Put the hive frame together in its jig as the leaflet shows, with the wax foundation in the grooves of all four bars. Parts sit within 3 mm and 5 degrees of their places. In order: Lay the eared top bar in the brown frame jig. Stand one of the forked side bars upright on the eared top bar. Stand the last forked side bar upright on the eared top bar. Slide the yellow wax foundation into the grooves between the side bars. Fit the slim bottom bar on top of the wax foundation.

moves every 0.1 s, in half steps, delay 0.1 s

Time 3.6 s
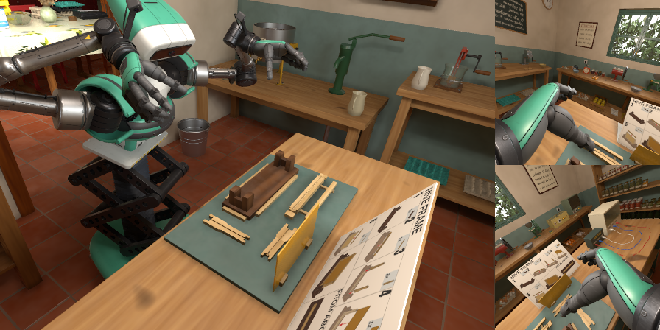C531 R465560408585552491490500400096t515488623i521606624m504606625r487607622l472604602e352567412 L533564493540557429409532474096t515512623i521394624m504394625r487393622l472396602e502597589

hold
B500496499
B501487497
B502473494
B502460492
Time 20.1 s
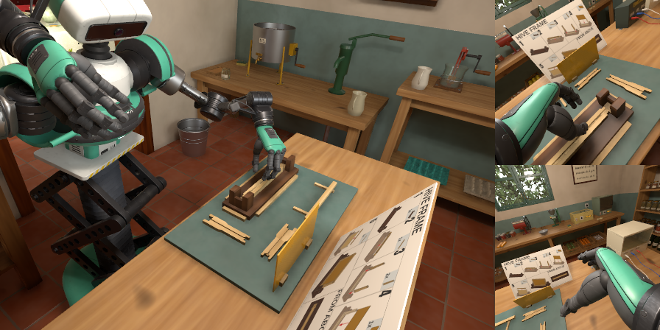C531 R455550367569570519537488408096t515488623i521606624m504606625r487607622l472604602e344563354 L516627443484597482448507585038t515480625i524426626m506427626r490460566l479461559e475618539

R564538552492464515500 L482484451500540491500
R573546561491466513500 L480486452503538492500
R580550567491466513500e660572456 L480488452503538492500
R580550568491466513500e655566478 L481488449503538492500
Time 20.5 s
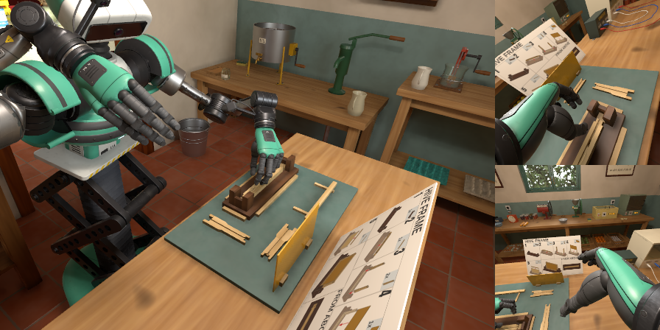C531 R469559379555578530560488421096t515488623i521606624m504606625r487607622l472604602e370573344 L512624433485598488475508596038t515480625i524426626m506427626r490460566l479461559e480615530

R578546567491468513500e635548497 L482486451502538490500
R571544562491470513500e609534507 L480488452502538490500
R558536554492474511500 L478492453501538493500
R546530542494480507500 L480498452501538493500
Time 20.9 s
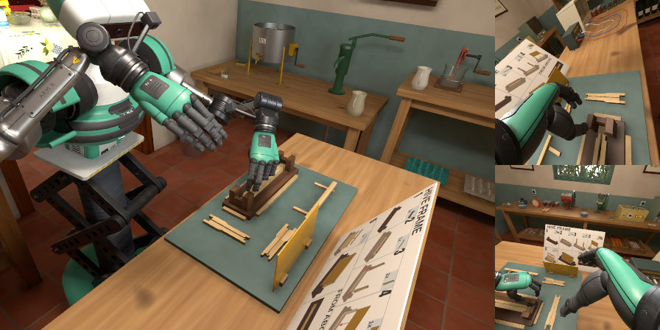C531 R483568392540585535577490437096t515488623i521606624m504606625r487607622l472604602e394581344 L508622423488599493503507600038t515480625i524426626m506427626r490460566l479461559e483611518

R534520530498486505500 L480504452502538490500
R522512518499490503500 L477512451502538490500
R509506509 L477522451502538490500
L478534453503538492500
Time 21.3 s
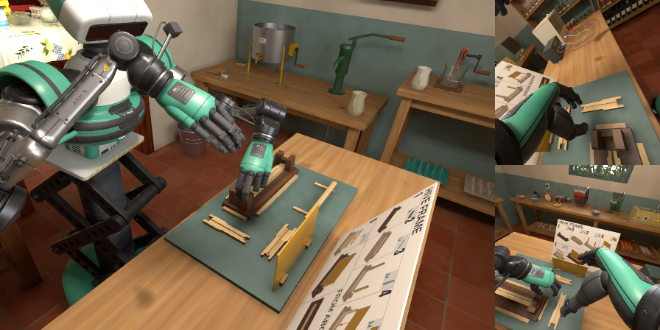C531 R488572397534587536582491443096t515488623i521606624m504606625r487607622l472604602e401583346 L504625413494600497531504595038t515480625i524426626m506427626r490460566l479461559e483607506

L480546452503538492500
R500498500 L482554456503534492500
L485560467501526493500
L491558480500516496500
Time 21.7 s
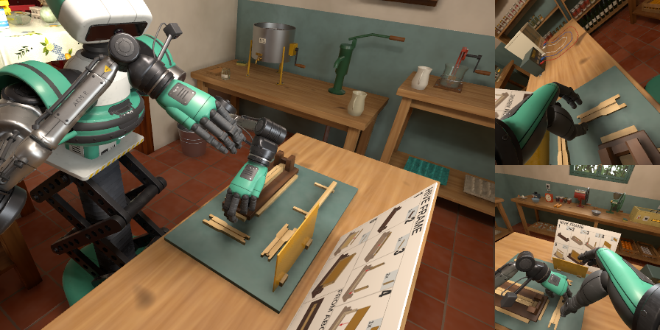C531 R488572397535586537582491443096t515488623i521606624m504606625r487607622l472604602e401583346 L501636404498600501553500585038t515480625i524426626m506427626r490460566l479461559e481606496

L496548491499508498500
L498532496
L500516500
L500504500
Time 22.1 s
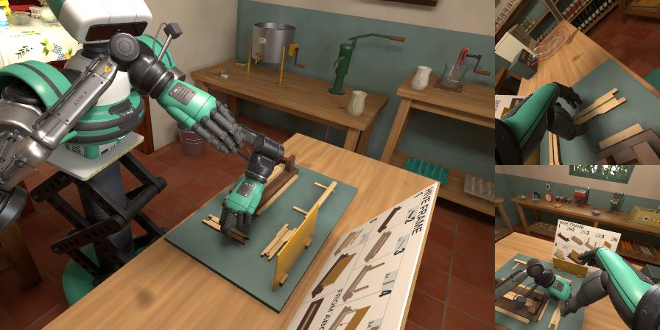C531 R488572397535586536582491443096t515488623i521606624m504606625r487607622l472604602e401583346 L500643403499600500556500583038t515480625i524426626m506427626r490460566l479461559e479608494

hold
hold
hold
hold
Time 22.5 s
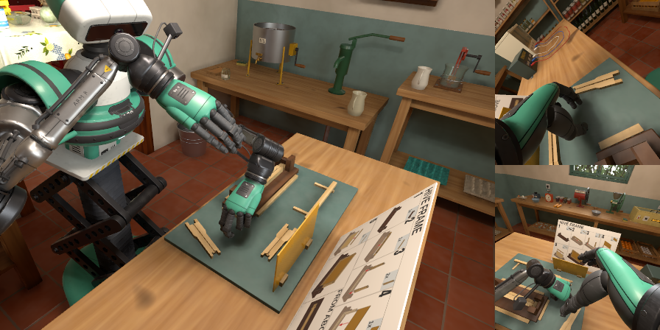C531 R488572397535586537582491443096t515488623i521606624m504606625r487607622l472604602e401583346 L500643403499600500556500583038t515480625i524426626m506427626r490460566l479461559e479608494

R483498510 L489498494
R464498523498500501500 L478496486499502498500
R450498534 L469496481
R443500540 L469496481
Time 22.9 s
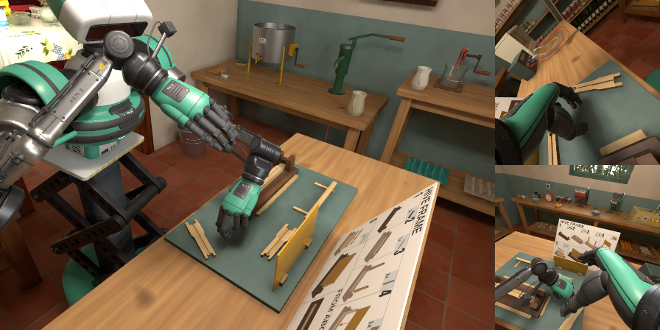C531 R482572401535587536582491443096t515488623i521606624m504606625r487607622l472604602e399582345 L497643401500600500556500583038t515480625i524426626m506427626r490460566l479461559e479608493

R446500536 L476498487
R454500530 L484498490502502499500
R468500522
R479500516 L496498497499500498500
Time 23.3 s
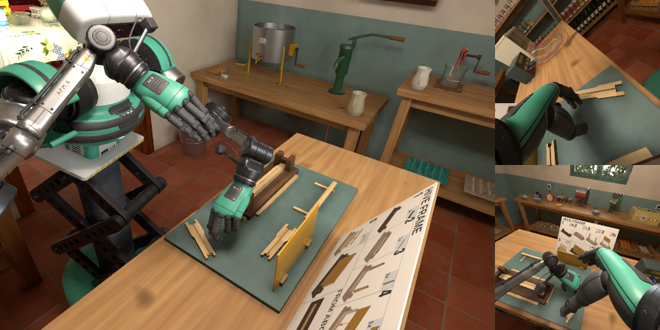C531 R473572407535587536582491443096t515488623i521606624m504606625r487607622l472604602e397581345 L493642398501600501557499582038t515480625i524426626m506427626r490460566l479461559e478609491

R489498510
hold
hold
hold
hold
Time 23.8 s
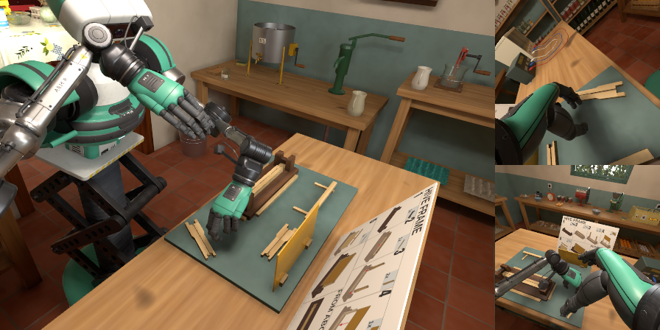C531 R472572408535587536582491443096t515488623i521606624m504606625r487607622l472604602e398581345 L493642398501600500557499582038t515480625i524426626m506427626r490460566l479461559e478609492

R508500479 L490492493501512502500
R517500452 L481484487501522502500e504470476
R526502428501498502500 L473478480500530500500e505458469
R530500418 L469476477500534500500e503452463
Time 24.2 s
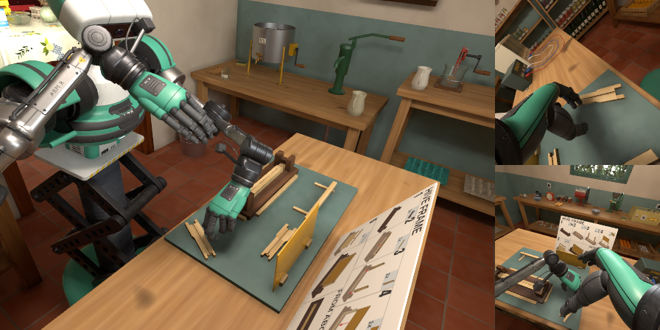C531 R475572400534587536582492444096t515488623i521606624m504606625r487607622l472604602e392582344 L490640396500600500567499574038t515480625i524426626m506427626r490460566l479461559e478604488

R530500422 L467478478500538500500e495452456
R524500434 L470482479500536500500e490454454
R517500452 L474500481500532500500e487462458
R512500468 L477520484500526500500e482474462
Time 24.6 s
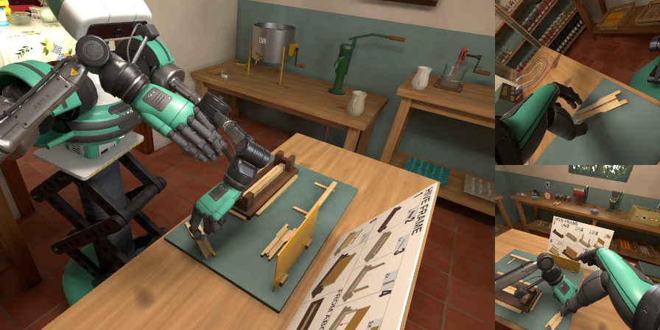C531 R480572386533587537583492444096t515488623i521606624m504606625r487607622l472604602e385582343 L484637392501600500584499555038t515480625i524426626m506427626r490460566l479461559e476595479

L487530491500516500500e486488474
L494526496e492498488
R500500500 L498516501500502500500e499502498
R500498500
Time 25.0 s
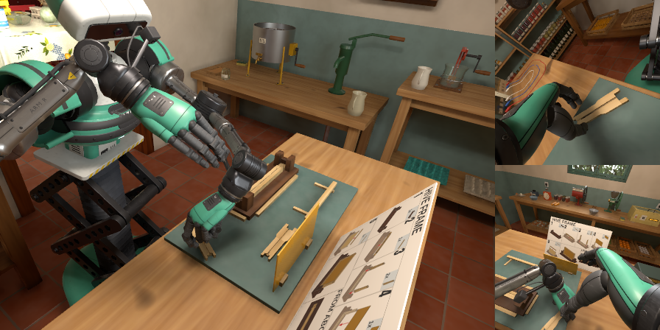C531 R481572384533587536582492444096t515488623i521606624m504606625r487607622l472604602e384582343 L482642391500600501587499549038t515480625i524426626m506427626r490460566l479461559e474593476

L500500500
hold
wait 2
L500502500
L500504500498498501500
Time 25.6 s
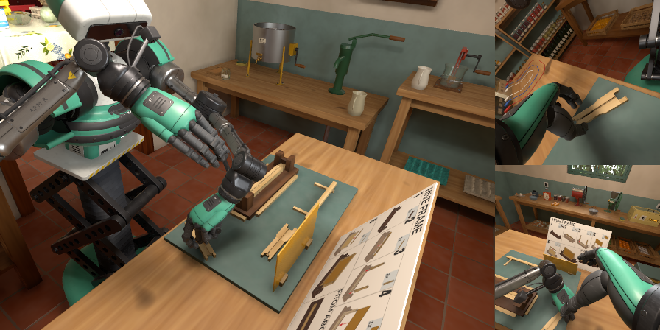C531 R481572384533587536582492444096t515488623i521606624m504606625r487607622l472604602e384582343 L482643390500600501588499548038t515480625i524426626m506427626r490460566l479461559e474593476

L500508500
L500510500e504496505
L498510501e504494500
L501508502e503494501
